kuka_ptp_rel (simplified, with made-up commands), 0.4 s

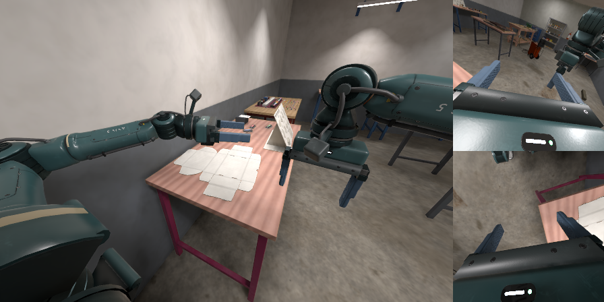R joints 110 11 -87 88 -71 97 -101, 416 16 317, 0 0 -100, 0 100 0, 110. L joints 91 85 -84 118 -19 27 -61, 465 211 396, 52 -85 -8, -85 -52 11, 110. Torso joints 400. Base. Head 31 29. Camera 107 47 554, 75 45 -49, 52 -86 0

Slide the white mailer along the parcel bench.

R: PTP_REL {A1 0.03, A2 -0.03, A3 0.18, A4 -0.10, A5 0.01, A6 0.19, A7 -0.01}
L: PTP_REL {A1 6.93, A2 -0.68, A3 -7.34, A4 -0.67, A5 -4.36, A6 3.28, A7 -5.13}
SET_torso({t1 -1.2})
